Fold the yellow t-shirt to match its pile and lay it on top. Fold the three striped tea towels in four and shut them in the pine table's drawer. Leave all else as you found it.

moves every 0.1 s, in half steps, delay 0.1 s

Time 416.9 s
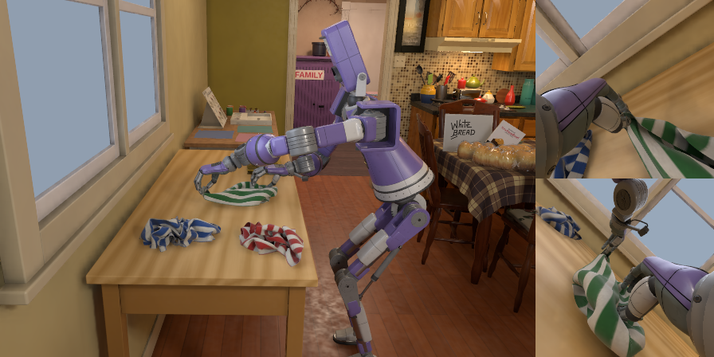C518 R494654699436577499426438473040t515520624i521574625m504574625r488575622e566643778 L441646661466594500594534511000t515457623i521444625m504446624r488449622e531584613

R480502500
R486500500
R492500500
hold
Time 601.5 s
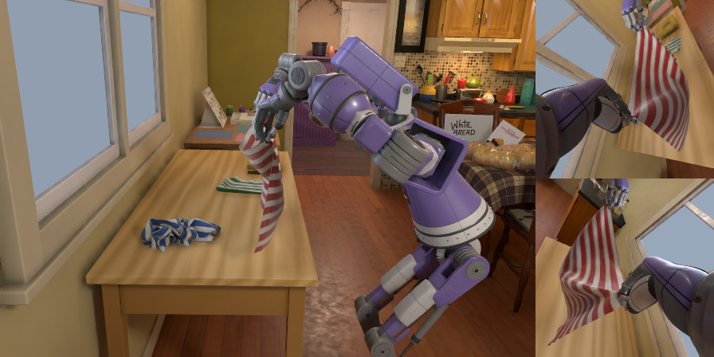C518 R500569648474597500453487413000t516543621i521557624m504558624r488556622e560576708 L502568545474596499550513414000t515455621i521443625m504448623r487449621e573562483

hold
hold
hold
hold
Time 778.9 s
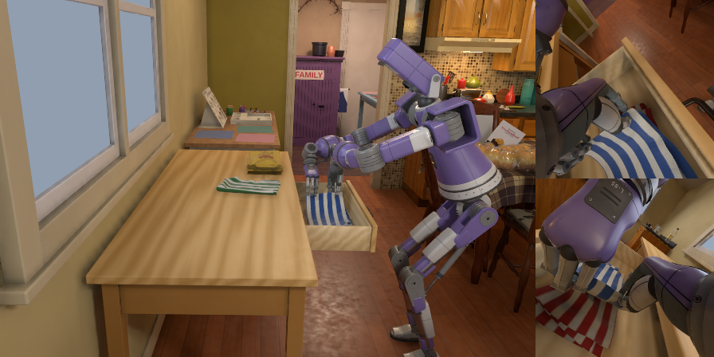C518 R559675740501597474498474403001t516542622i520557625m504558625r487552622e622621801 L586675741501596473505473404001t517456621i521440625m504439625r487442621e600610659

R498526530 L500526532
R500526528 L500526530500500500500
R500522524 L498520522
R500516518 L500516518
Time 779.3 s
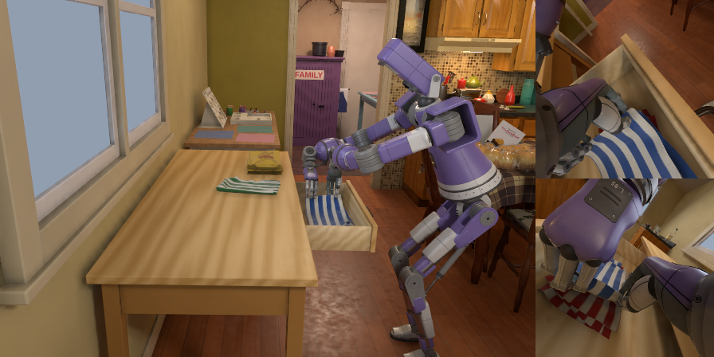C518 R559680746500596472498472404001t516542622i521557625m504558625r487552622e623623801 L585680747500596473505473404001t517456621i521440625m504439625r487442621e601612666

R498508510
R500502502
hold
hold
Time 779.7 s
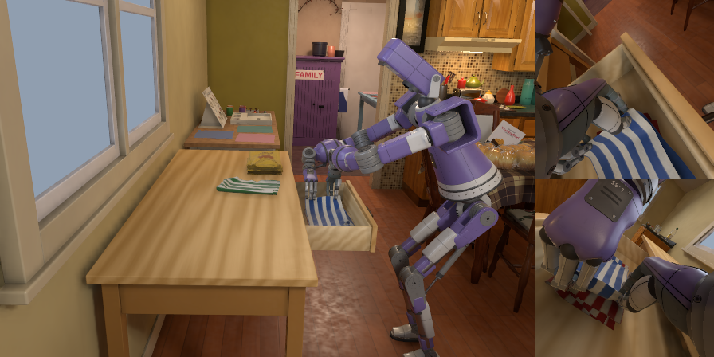C518 R559682749500596473498473404001t516542622i521557625m504558625r487552622e623623800 L586682749500596472505472404001t517456621i521440625m504439625r487442621e602613669

hold
R500504502 L500502502e498494504
R498508504 L500506504
R500512506 L500510506
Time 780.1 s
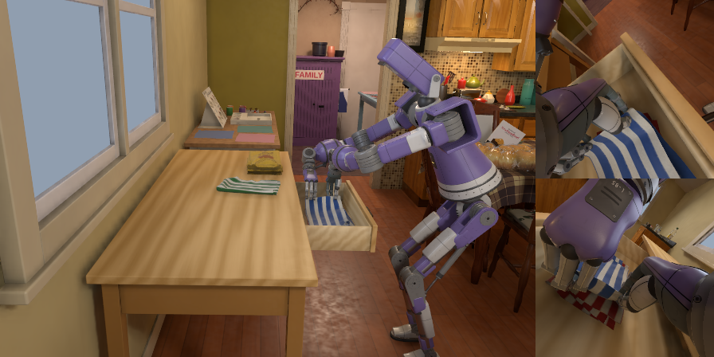C518 R559683749500596473498473404001t516542622i521557625m504558625r487552622e623623800 L585683750500596473505473404001t517456621i521440625m504439625r487442621e602613670

R500514506 L500512508
R500518508 L500512508
R500518508 L500512508
R500514506 L500512506
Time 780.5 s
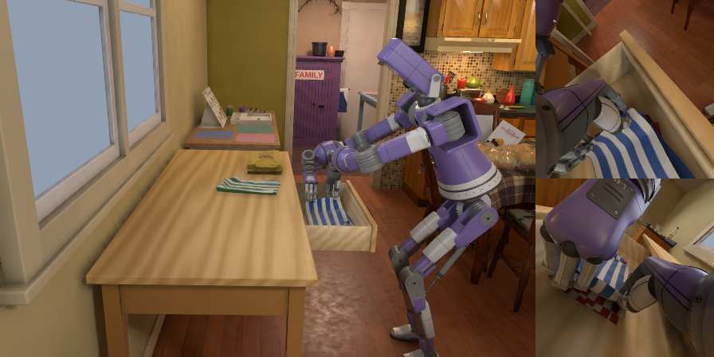C518 R559687751500596473498473404001t516542622i521557625m504558625r487552622e623624798 L585685751500596472505472404001t517456621i521440625m504439625r487442621e603614672

R500510504500502500500 L500508506e508512508
hold
hold
L500502500
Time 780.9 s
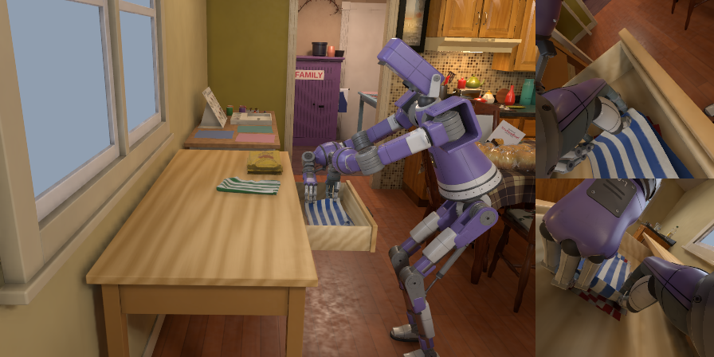C518 R559688751500596473498473404001t516542622i521557625m504558625r487552622e623624798 L585686752500596473505473404001t517456621i521440625m504439625r487442621e604616673

hold
hold
R500500502
R500500504 L500500504
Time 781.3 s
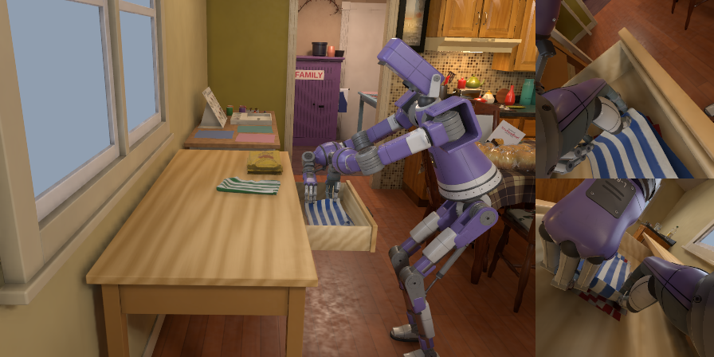C518 R559688751500596473498473404001t516542622i521557625m504558625r487552622e623624798 L585687752500596473505473404001t517456621i521440625m504439625r487442621e604616673

R498500508t500507498i500493498m500497499r500502500 L500500506t500493498
R498500510502498500500t499498500i500499499m500500499r500506500 L502500508502500500500t500494498
R500500508t499490502i500506500m500504500r500509500 L500500508t499498500i500504499m500501500r500499500
R500500508t499491502i500503500m500502501r500507500 L500500510502500500500t498507502i500499500m500499500r500496500
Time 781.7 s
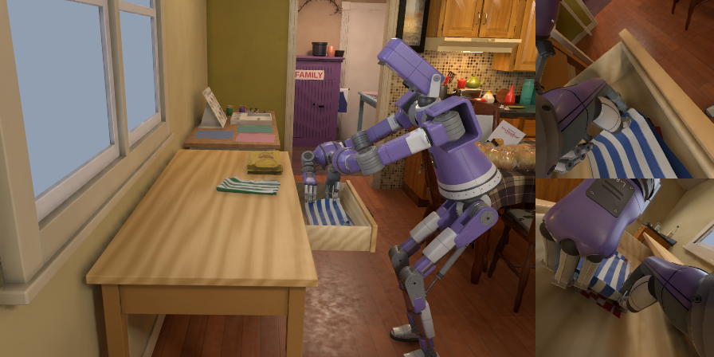C518 R558688753500596473498473404002t516540623i521557625m504558625r487556622e623624798 L586687753500596473505473404002t517456622i521440625m504439625r487442621e604616674

R500500514504500500500t499487501i500509500m500507501r500509500 L500500514504500500500t498515503i500494501m500495501r500491500
R498498518t500495500i500503500m500502500r500504500 L502498516t498512502i500497501m500498500r500496500
R500498518506500500500t500493500i500507500m500507500r500507500 L500498518504500500500t499514501i500492500m500494500r500493500
R500496520506500500500t500499500i500502500m500502500r500502500 L498494518506500500500t500504500i500499500m500499500r500499500
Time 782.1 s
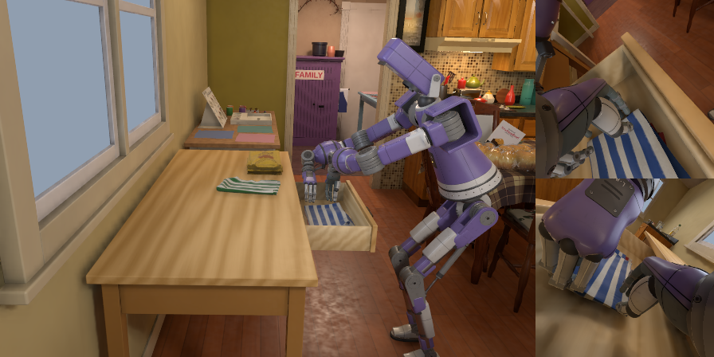C518 R558688756500597475498475403020t515529624i521564625m504564625r487564622e623623799 L586687756500597475505475403018t515469624i521436626m504436625r487436621e605616675

R500484524508500500500t500494500i500506500m500507500r500506500 L498486524510500500500t500507500i500494500m500494500r500494500
R498470526510500500500t500498500i500502500m500502500r500502500e502476528 L500474526512500500500t500501500i500498500m500498500r500498500
R498458518512500500500t500495500i500504500m500504500r500504500e502472532 L500462520512500500500t500504500i500495500m500495500r500495500
R500454506510500500500t500498500e504474528 L500456506510500500500t500502500i500498500m500498500r500498500
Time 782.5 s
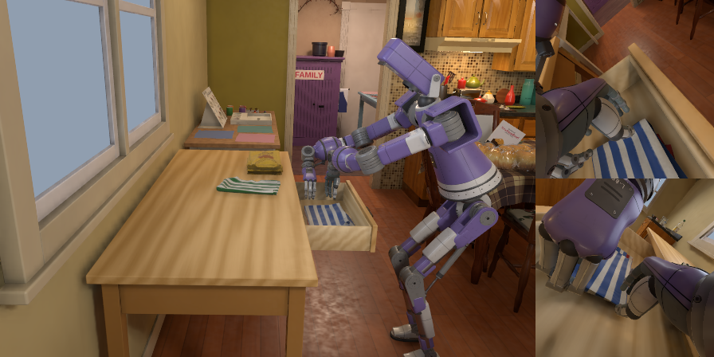C518 R558684761500598482498482402029t515525624i521569625m504569625r487569622e623621802 L586683761500598482505482402029t515475624i521431625m504431625r487431621e605616677

R500450498508500500500t500497500i500503500m500502500r500503500 L498452498508500500500t500503500i500497500m500497500r500497500
R500450496508500500500m500502500 L500452496508500500500
R500450496508500500500m500501500 L500454496508500500500
R500450498508500500500 L500452494508498500500
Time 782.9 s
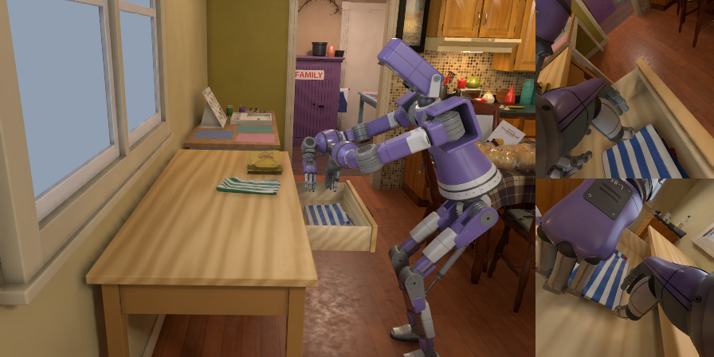C518 R558672761500599489498489401035t515522624i521572625m504572625r487572622e624614808 L585672761500599489505489401035t514478624i521428625m504428625r487428621e602613671

R500448498506506498500 L500454492506494500500
R502450500504512498500 L498454490504492500500e488478476
R500450502502514500500 L498456484502490500500
R500452504502514500500 L498456480502490500500
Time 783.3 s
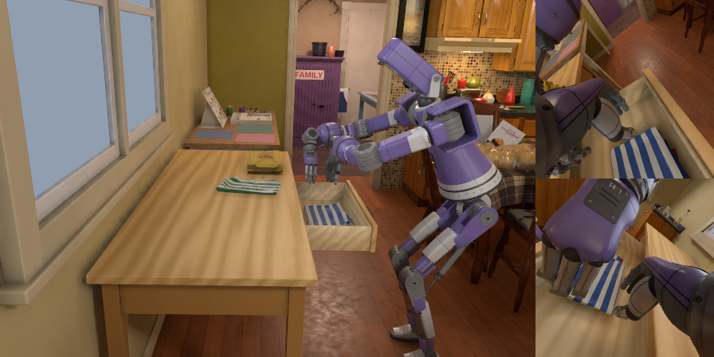C518 R558662761500600492492492401035t515522624i521572625m504572625r487572622e625610813 L585662759500600492510492401035t514478624i521428625m504428625r487428621e600609666

R502452504502514498500 L496458474504488500500
R502454504504514498500 L494460470504488500500
R502456506504512500500e508474520 L492462466502490500500
R502458506502512500500e508474518 L494464466502490500500
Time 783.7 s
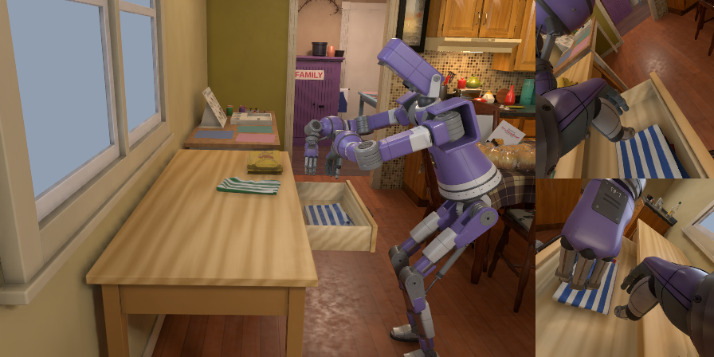C518 R559652762500600495482495402035t515522624i521572625m504572625r487572622e627606816 L584654753500600495518495402035t514478624i521428625m504428625r487428621e599607658

R502462508502512500500 L494468464502490500500
R502464508502512498500 L494468460502490500500
R504468508502512498500 L494472458502492500500
R502468508502510500500 L492472458502492500500
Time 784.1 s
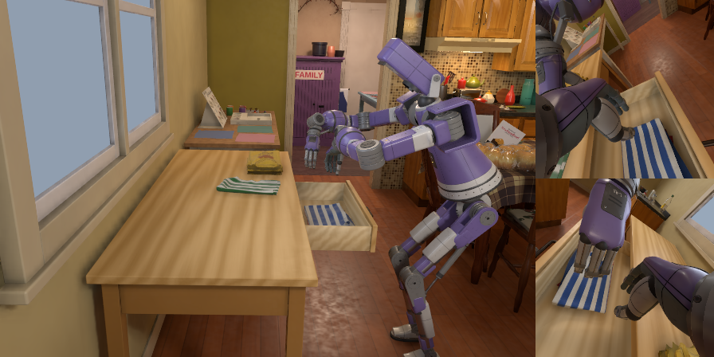C518 R559645763500600496474497404035t515522624i521572625m504572625r487572622e629602819 L583647745500600497525497403035t514478624i521428625m504428625r487428621e599604650

R502470510502510500500 L492474456502492500500
R504472510502510500500 L492476458502492500500
R504472510502510500500 L492478456502492500500
R502474510502510500500 L492480454502492500500
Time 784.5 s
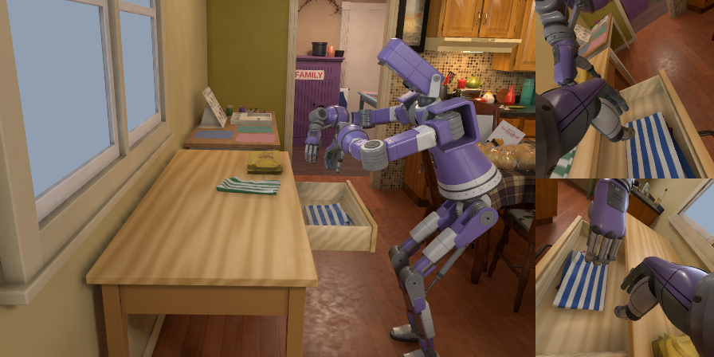C518 R560639765500600498467498405035t515522624i521572625m504572625r487572622e630600821 L581643738500600498530498405035t514478624i521428625m504428625r487428621e600603643

R502476510502510498500 L492482454502492500500
R502478510502510498500 L492484454502494500500e510484458
R502482510502508500500 L492488462500496500500
R502486506 L494490472500496500500
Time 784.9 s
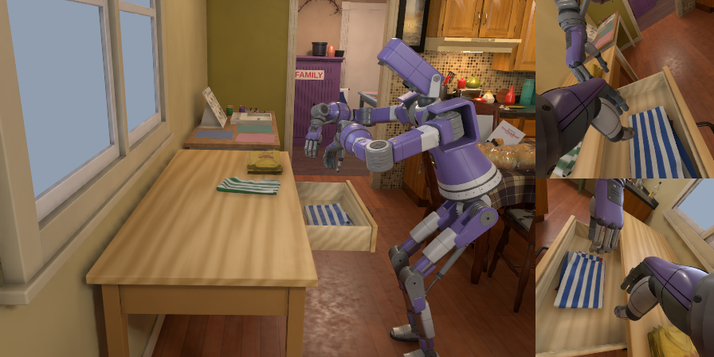C518 R560635767500600499461499408035t515522624i521572625m504572625r487572622e632597823 L580639728500600500534500406035t514478624i521428625m504428625r487428621e602601634

R502492502500502500500 L498494486
R500498502
hold
hold
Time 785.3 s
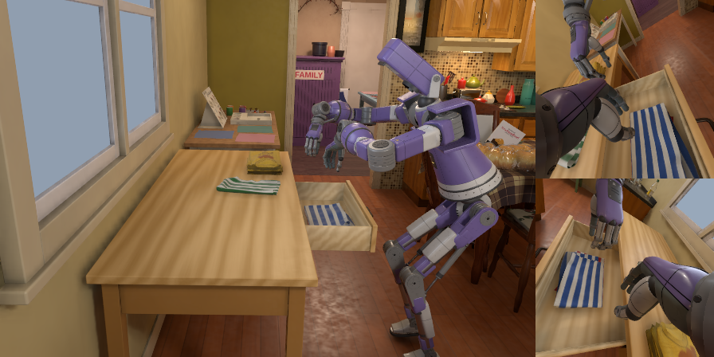C518 R560633768500600499459500409035t515522624i521572625m504572625r487572622e632597823 L579638726500600500536500407035t514478624i521428625m504428625r487428621e603600631

B501500500
B509500501
B524499503
B540498505
B552498506
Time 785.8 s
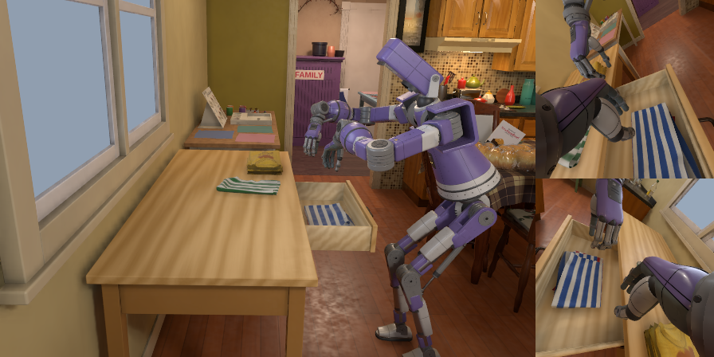C518 R555632768500600499460499408035t515522624i521572625m504572625r487572622e623597823 L574638725500600500536500407035t514478624i521428625m504428625r487428621e595600630

B554498506
B551498506
B541499505
B526499503
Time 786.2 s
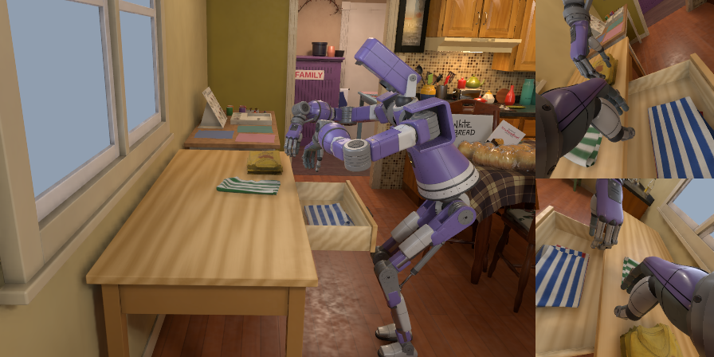C518 R532633766500600499462500408035t515522624i521572625m504572625r487572622e600597823 L551638724500600500538500407035t514478624i521428625m504428625r487428621e576600630

hold
hold
hold
hold
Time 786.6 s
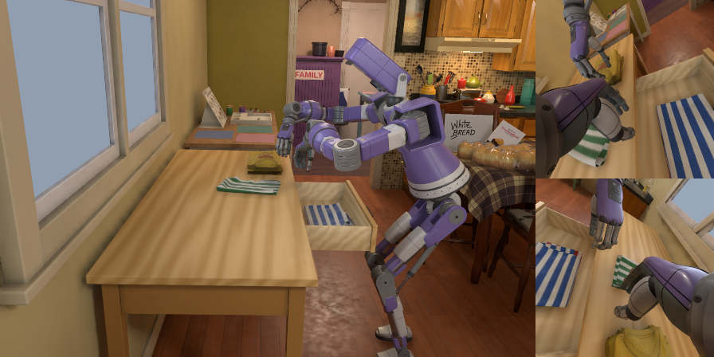C518 R527633766501600499462500408035t515522624i521572625m504572625r487572622e597597823 L547638724500600500538500408035t514478624i521428625m504428625r487428621e573600630

hold
hold
hold
R504496504500506500500 L490496496500492500500t501502500i500499500m500499500r501499500
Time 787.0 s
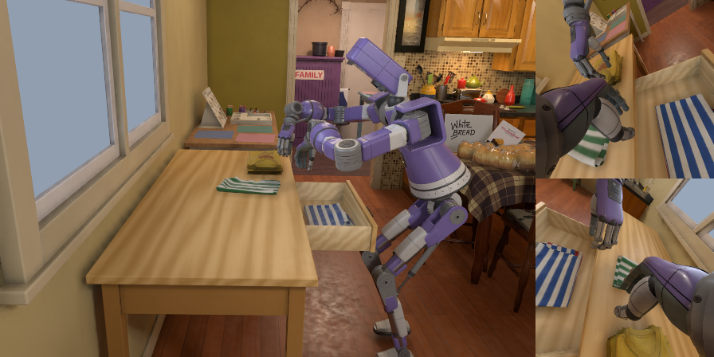C518 R528633766500600499462500408035t515522624i521572625m504572625r487572622e598597823 L547638724500600500538500408035t514478624i521428625m504428625r487428621e574600630

R506494508500512500500t500499500i500501500m500501500r500501500 L476494494500484500500t501503500i500498500m500498500r501497500
R510488512500520500500 L460492489500476500500t500505500i500496500m500496500r500496500
R512486514500524500500t500498500i500501500m500502500r500502500 L452492489500470500500t500502500i500498500m500498500r500498500
R514484516500528500500i500501500 L446492489500464500500t500505500i500495500m500494500r500495500
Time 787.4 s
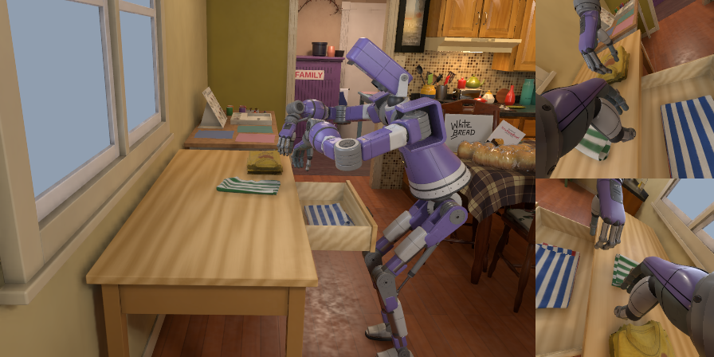C518 R529631768500600500453500412037t515521624i521573625m504573625r487573622e602595826 L542637722501600500549500413041t515481624i521425625m504425625r488424621e573599630

R514486516500530500500t500498500i500501500 L446492489500464502500t500502500i500498500m500498500r500498500
R512488514500530500500i500501500m500501500 L446494491500464502500t500507500i500493500m500493500r500493500
R512492512500528500500i500502500m500501500r500501500 L446496493500464502500t500502500i500498500m500499500r500498500
R512494510500528500500i500501500 L444498495500464500500t500507500i500493500m500494500r500493500
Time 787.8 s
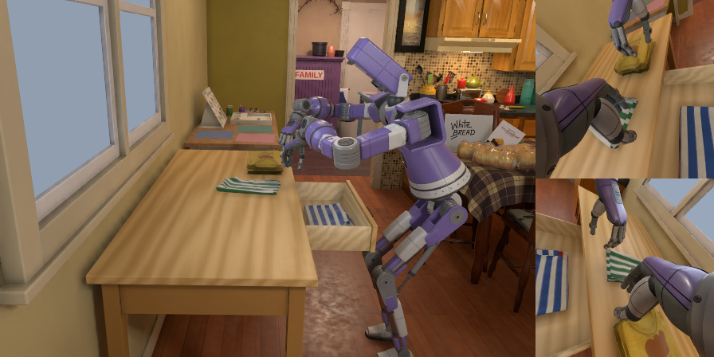C518 R531629771500600500437500422039t515520624i521574625m504574625r487575622e606593829 L532636720500600500567500426048t515485624i521422625m504421625r488421621e572599632

R512496510500528500500t500499500i500501500m500501500r500501500 L444498497500464500500t500502500i500499500m500499500r500499500
R510496508500526500500 L446500499500464502500t500507500i500493500m500493500r500493500e487492528
R510498508502524500500t500498500i500501500m500501500r500501500 L446502501500464504500t500502500i500499500m500498500r500499500
R510500506500522500500 L448504503500464504500t500507500i500493500m500493500r500493500
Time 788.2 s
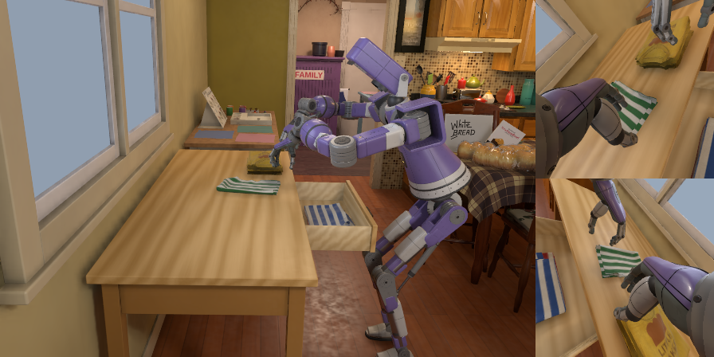C518 R534628773500600500422500438042t514519624i521575625m504575626r487576622e612590832 L519635720500600500586500449061t515491624i521415625m504415625r488415621e569597639

R510502506500522500500i500501500m500501500r500501500 L448508505500464504500t500502500i500498500m500498500r500498500
R510500506500522500500 L448510507500466504500t500507500i500493500m500493500r500493500
R510500506500522500500t501499500i500501500m500501500r500501500 L448512509502464504500t500502500i500498500m500498500r500498500
R508500506500522500500 L448516511502464504500t500507500i500493500m500493500r500493500
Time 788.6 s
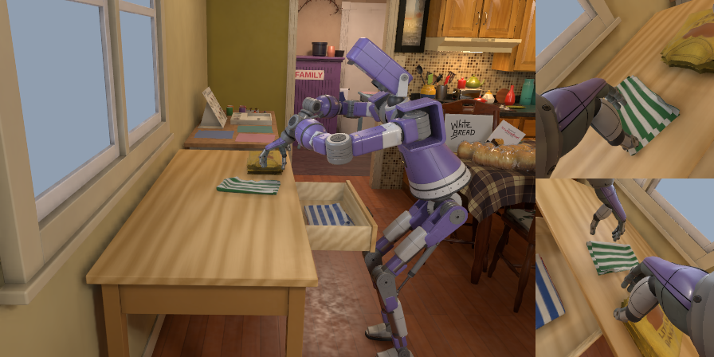C518 R536628774500600500413500451044t514517624i521576625m504576626r487576622e615589833 L508637721498600500596502472072t515496624i521410626m504410626r488409622e567598648

R508500504500522500500i500501500m500501500r500501500 L448518513500464504500t500503500i500498500m500497500r500498500
R508500502500522500500t500499500 L446520515500464504500t500508500i500493500m500492500r500493500
R508500502500520500500i500501500r500501500 L450518517500466504500t500503500i500497500m500497500r500497500
R506500502500516500500 L460516515500472502500t500506500i500494500m500494500r500493500
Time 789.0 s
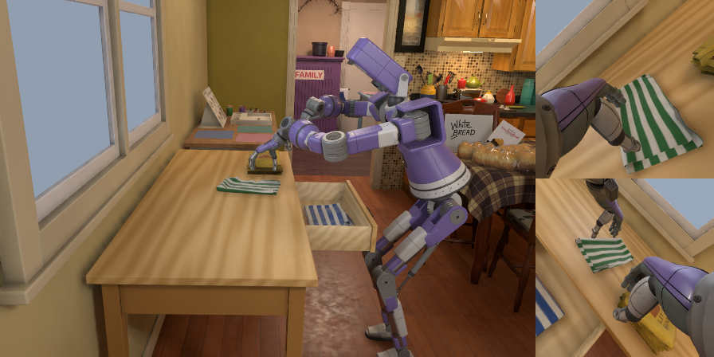C518 R537628775500600500406500465046t515517624i521577625m504577626r487577622e616588833 L497641724496600500600504498085t515503625i521404626m504403626r487403622e566598661

R504500502500514500500 L470512511500480502500r500496500
R502500500 L484506506500490502500
L494502502500496502500
hold
